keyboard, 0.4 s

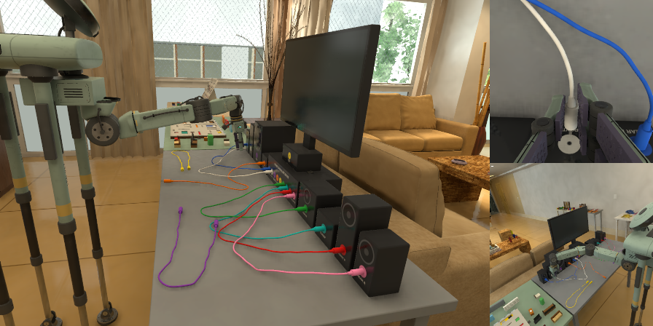R -7 431 1572, 16 99 5, -26 0 96, 12. Base. Camera 487, 1 32 95, 100 -4 0

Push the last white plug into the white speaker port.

> d9 f1 w3 e1 l1 x12
